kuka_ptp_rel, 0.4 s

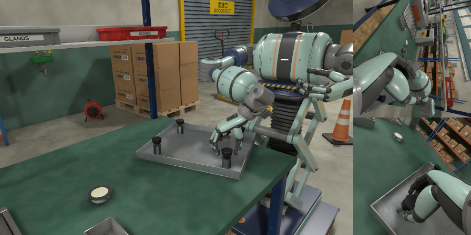R joints 86 -1 -96 73 57 -105 125, 585 25 65, 0 0 -100, 61 -79 0, 44, tips 16 17 124, 24 76 125, 6 77 125, -10 42 59. L joints -20 80 20 134 142 -23 66, 419 193 312, 0 -97 26, -85 14 51, 43, tips 15 -18 124, 24 -76 126, 6 -76 126, -10 -40 66. Torso joints 262. Camera 1222 445 459, -65 -68 -33, -71 70 -4

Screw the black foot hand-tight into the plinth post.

R: PTP_REL {A1 4.11, A2 13.69, A3 -3.65, A4 18.30, A5 -5.22, A6 25.80, A7 -31.80}
R: GRIP(45.9)
R: SET_ring({ring_x 0.1, ring_y -1.4, ring_z 4.7})
L: PTP_REL {A1 -0.19, A2 0.70, A3 1.62, A4 0.13, A5 -0.11, A6 -0.09, A7 1.72}
SET_torso({t1 -8.9})
